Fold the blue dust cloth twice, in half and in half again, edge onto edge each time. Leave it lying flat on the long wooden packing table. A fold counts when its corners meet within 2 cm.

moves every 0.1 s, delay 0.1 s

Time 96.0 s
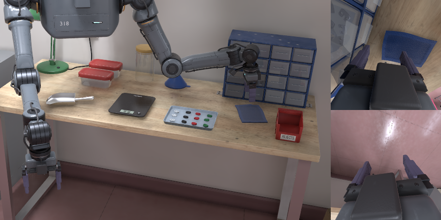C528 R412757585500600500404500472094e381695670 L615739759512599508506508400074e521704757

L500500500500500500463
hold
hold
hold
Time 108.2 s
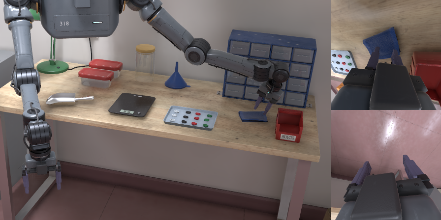C528 R412757585500600500404500472094e381695670 L622742729478595521586529458036e548681742

L504500505496482496500
L505499506496483495500
L505500506497483495500
L505499506497483496500
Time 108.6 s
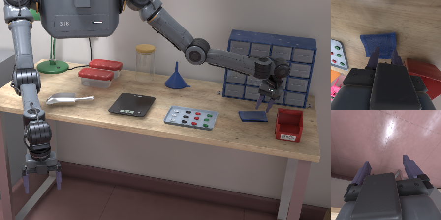C528 R412757585500600500404500472094e381695670 L625742731481598510596521482036e548682743

L505499506497484496500
L505499505497485496500
L503500504497487497500e495506503
L502500503498491498500
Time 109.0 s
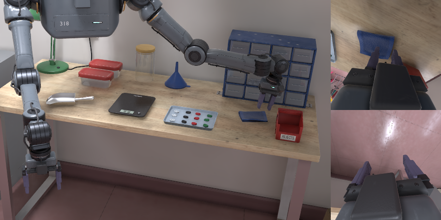C528 R412757585500600500404500472094e381695670 L627741733485599501599515505036e546683744

L502500502499495498500
hold
hold
hold
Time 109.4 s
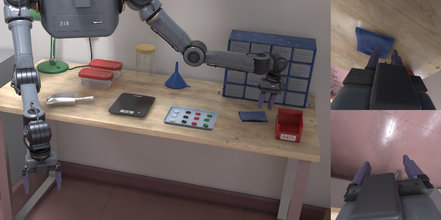C528 R412757585500600500404500472094e381694670 L627741734487599499599513511036e546684744

L500513497500504500500
L501525494500508500500
L500525494500506500500
L501519498
